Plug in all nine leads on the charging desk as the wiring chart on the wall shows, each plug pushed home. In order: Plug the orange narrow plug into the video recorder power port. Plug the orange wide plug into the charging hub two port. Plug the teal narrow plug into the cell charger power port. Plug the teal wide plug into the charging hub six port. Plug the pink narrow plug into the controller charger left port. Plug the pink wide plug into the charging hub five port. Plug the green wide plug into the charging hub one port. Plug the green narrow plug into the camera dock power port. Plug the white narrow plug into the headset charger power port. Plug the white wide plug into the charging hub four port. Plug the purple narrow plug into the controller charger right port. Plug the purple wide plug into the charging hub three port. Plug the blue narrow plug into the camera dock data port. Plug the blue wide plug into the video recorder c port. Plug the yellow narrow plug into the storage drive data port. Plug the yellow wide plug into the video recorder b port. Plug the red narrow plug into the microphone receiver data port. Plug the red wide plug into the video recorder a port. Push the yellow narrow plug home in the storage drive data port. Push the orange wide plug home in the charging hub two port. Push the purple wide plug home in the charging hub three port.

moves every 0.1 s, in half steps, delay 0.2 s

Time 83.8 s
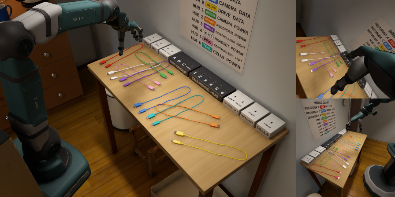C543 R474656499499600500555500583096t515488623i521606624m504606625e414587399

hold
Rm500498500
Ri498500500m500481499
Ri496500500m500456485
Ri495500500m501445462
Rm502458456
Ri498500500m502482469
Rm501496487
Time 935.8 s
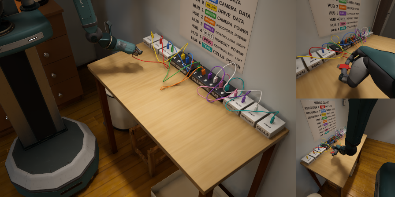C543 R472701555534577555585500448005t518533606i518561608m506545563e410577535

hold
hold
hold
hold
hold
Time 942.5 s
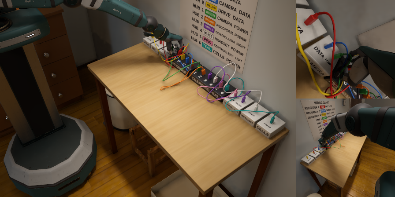C543 R528713557523594474585494552000t518541603i521552603m506545563e417621540

R498508498t501504499i498498500
R498512498t501502500i497499501
R498514498t502504498i500496499
R498516498t501501503i499499503m500498512
R498516498
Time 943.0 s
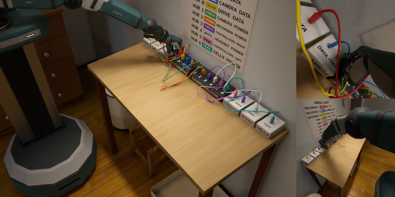C543 R528714557523594474585493552000t517542604i520552605m506545562e417622540

Ri500498503
R502504498500500500500t501502501i500497501
R502504498t501503501
Ri500496499
Rt501499500i500498499
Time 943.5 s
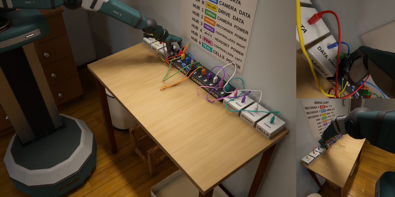C543 R528713557523594475585493552000t516541606i519552608m506543574e417622540

Rt502503498i501496498m500500499
R501506496t502504497i501495497m500500498
R498500498t501499499i500502499m500500499
R498494500t501491501i499511500m500500501
R498486500t501489500i498515501
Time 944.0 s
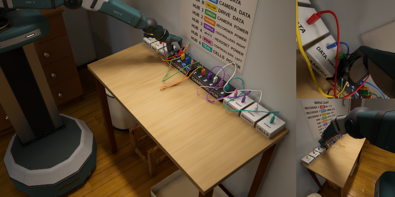C543 R528713557523594474585493552000t517541606i519551607m506543573e417621540

R498476502t500487501i498513501
R498474502t500491501
R500476500t500496501
R500482500
R500486500
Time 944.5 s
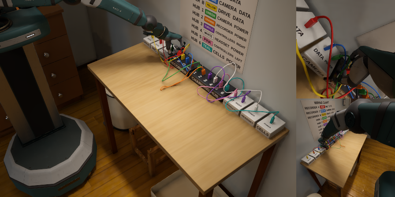C543 R528708557524594475585493552013t517527607i517567608m506543574e417615540

R500492500
hold
hold
R501498484500502500500
R502496470500504500500
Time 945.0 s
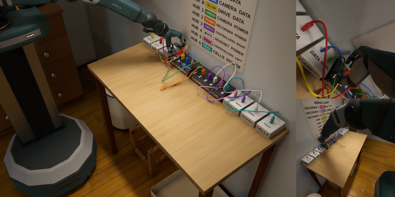C543 R528706557523594475585493552014t518527607i517567608m506543574e417614540

R501496476
hold
hold
hold
Rm499497493
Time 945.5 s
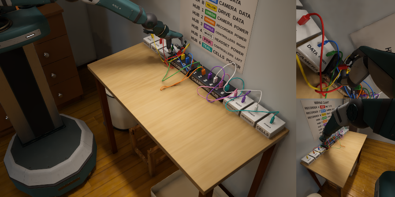C543 R528705553523594474586493551014t518527607i517567608m506543574e417613539

Rm499498492
Rm499498492
Rm500499495
hold
hold
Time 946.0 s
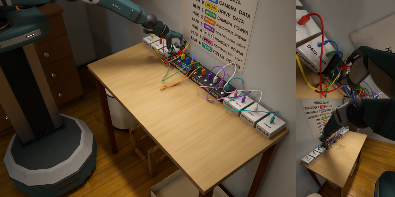C543 R528705553523594474586493551012t518526607i517567608m505541565e417613539

hold
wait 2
R500500500494492501500
R502500502486486499500
R504500503484482499500
R504502503484482499500
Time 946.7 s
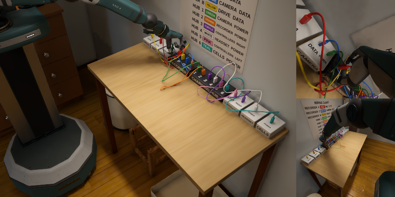C543 R529705553525592471583496555012t518526607i517567608m506540564e417613539

R504504501484482499500
R504506501486484499500
R505514497490490500500
R507520495
R505516497
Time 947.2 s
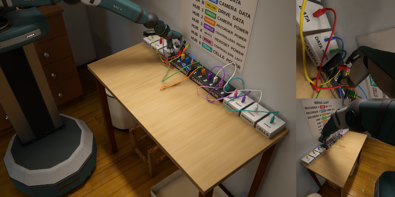C543 R530707553530588462574503567012t518526607i517567608m506540564e417618540

hold
hold
hold
Rt500505500i501495500m500503511
hold
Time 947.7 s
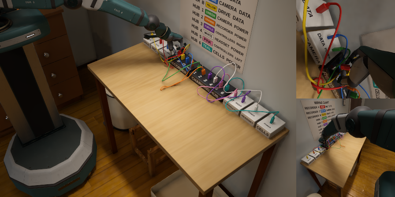C543 R531709553530588462574503567012t518526607i517567608m506540564e417621539

Ri501495500
Rt500502500i500495500
Ri500495500
Rt500502500i500495500
Rt500503500i501495500
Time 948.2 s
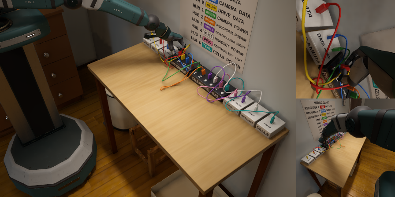C543 R531709553530588462574503567005t518532607i518560608m506543574e417621539

Rt500504500i501495500
Rt500504499i500500499
Rt500501499
Rt500500498i500497498m500501500
Rt501502498i501493498m500500498
Rt501505497i502492497m501500497
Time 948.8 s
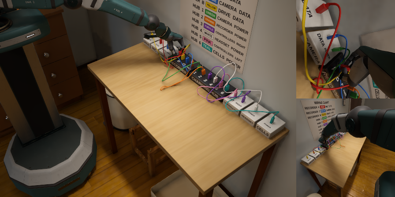C543 R531709553530588462574503567000t517535607i519557608m506543574e417621539

Rt501504498i501495498m500500497
Rm500500497
Rt500502499i500498499m500500497
Rm500500497
Rm500500497
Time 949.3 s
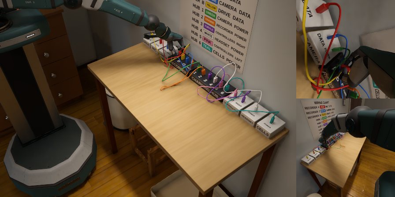C543 R531709553530588462574503567000t518535606i519555608m506543569e417621539

Ri500497499m500501498
hold
hold
hold
hold
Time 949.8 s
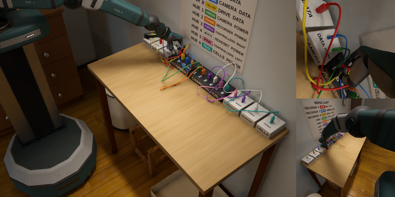C543 R531709553530588462574503567000t518535606i519555608m506544566e417621539

R500492498
R500484498
R502474500
R500468500
R500462500
R500462500
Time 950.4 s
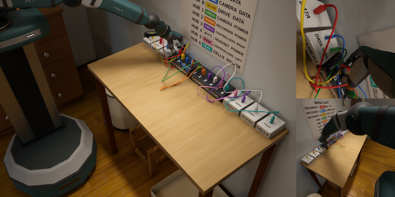C543 R531705553530588462574503567000t518535606i519555608m506544566e417617539

R500474500
hold
hold
hold
R495484497i501496498
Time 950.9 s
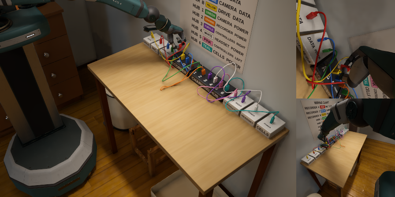C543 R531699553530588462574503567000t518535606i519555608m506544566e417612539

R485468493500500498500
R463464484504504493500t500503499m500500499
R437472477509510488500
R416484470514514481500
R402498469517514477500t500504498i500495497m500501499
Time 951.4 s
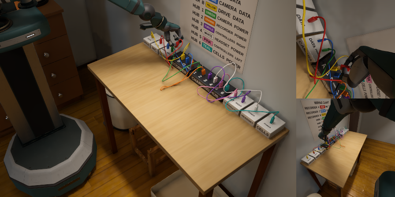C543 R524693550534587464576497564000t518534606i519555608m506544565e415595538

R396510472518514475500t501505498i501495497m500501498
R395516476519514475500i501494497
R395520484519512475500t501506497i502493496
R395524494519508475500t500507497
R398528501520506474500
